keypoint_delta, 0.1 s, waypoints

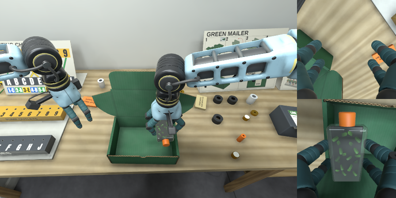R 52 422 251, 2 100 -1, -100 1 -8, 49, tips 19 -32 131, 19 34 131, -19 33 131, -19 -32 131. L -244 400 291, -2 100 1, -72 -2 70, 79, tips 19 48 131, 19 -47 131, -19 -48 131, -19 47 131. Base. Head 0 48. Camera 559, 0 75 66, 100 0 0

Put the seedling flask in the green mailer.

R478506507481502496510500508t500513498i500479495m500480495r500520495 L494502505519500509484499491t500500500i500500500m500500500r500500500 B500499500 E500499
